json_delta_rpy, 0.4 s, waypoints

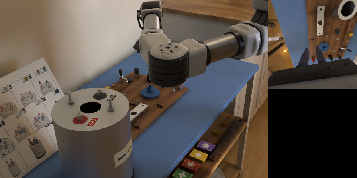R 614 -49 193, 0 -9 -100, 100 -2 0, 24. Base. Camera 215 1001 776, 36 -78 -51, -92 -39 -5

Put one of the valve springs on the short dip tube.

{"arm": {"position": {"x": -9.6, "y": -82.2, "z": -53.1}, "rotation": {"roll": 2.6, "pitch": 0.0, "yaw": -26.6}}, "base": {"forward": -0.2, "left": 0.1, "turn_left": 0.0}}
